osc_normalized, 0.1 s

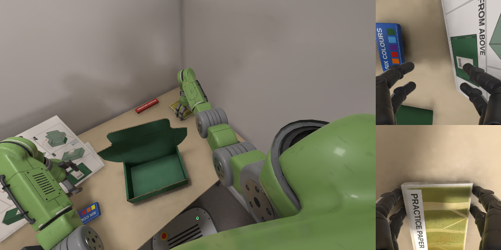R 656 -273 17, 0 0 -100, -30 96 0, 110, tips 18 -64 148, 18 62 149, -18 62 149, -18 -62 149. L 439 324 101, 0 0 -100, 99 13 0, 75, tips 18 46 146, 18 -46 147, -18 -46 147, -18 46 147. Base. Camera 101 -30 712, 54 -24 -81, -41 -91 0

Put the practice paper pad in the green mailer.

[0.000, 0.000, 0.000, 0.000, 0.000, 0.000, -0.70, 0.000, 0.048, 0.008, 0.000, -0.067, 0.012, 0.000, -0.067, 0.012, 0.000, 0.069, 0.011, 0.000, 0.000, 0.000, 0.000, 0.000, 0.000, -0.19, 0.000, 0.000, 0.000, 0.000, 0.000, 0.000, 0.000, 0.000, 0.000, 0.000, 0.000, 0.000, 0.000, 0.000, 0.000]
